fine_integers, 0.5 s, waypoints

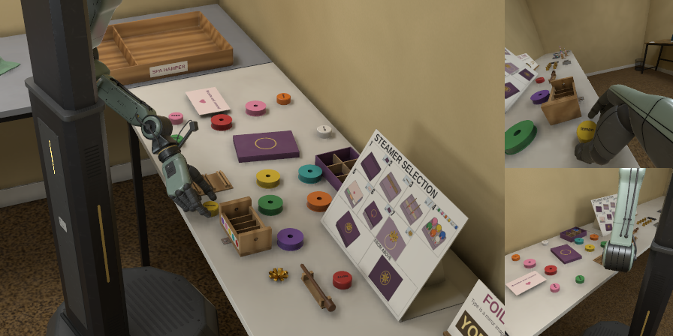R 133 -295 28, 47 -48 -74, -71 -70 0, 38, tips 19 17 149, 19 95 150, 8 53 90, -13 48 80. Base. Camera -875 -1869 1390, 49 67 -55, 80 -59 0
13266,-29487,2830,24905,-10368,9585,3802,1889,1687,14856,1940,9534,14986,809,5264,8964,-1318,4804,7951,0,0,0

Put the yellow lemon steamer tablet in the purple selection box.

13175,-29453,2567,24905,-10396,9572,2623,1950,2672,14857,1940,8664,14987,808,5265,8975,-1320,4826,7889,-15,1,2
